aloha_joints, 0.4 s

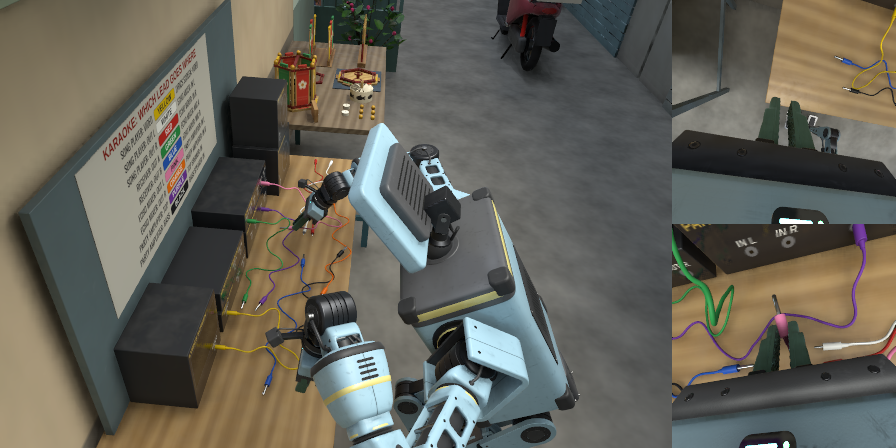R joints 138 85 -112 116 67 -50 37, 540 -440 855, 62 5 -79, 6 -100 -1, 12. L joints 145 70 -73 124 107 -109 58, 405 326 1058, 24 0 -97, 1 -100 0, 12. Torso joints 321. Base. Camera 313 960 1934, 5 -80 -60, -99 -10 4
[2.530, 1.215, -1.281, 2.163, 1.866, -1.895, 1.009, 0.10, 2.408, 1.487, -1.960, 2.031, 1.162, -0.871, 0.644, 0.11, 0.321, 0.000, 0.000, 0.000]

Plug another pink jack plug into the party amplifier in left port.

[2.531, 1.217, -1.284, 2.165, 1.866, -1.892, 1.009, 0.10, 2.402, 1.288, -2.056, 1.929, 1.030, -0.799, 0.883, 0.00, 0.322, 0.000, 0.000, 0.000]
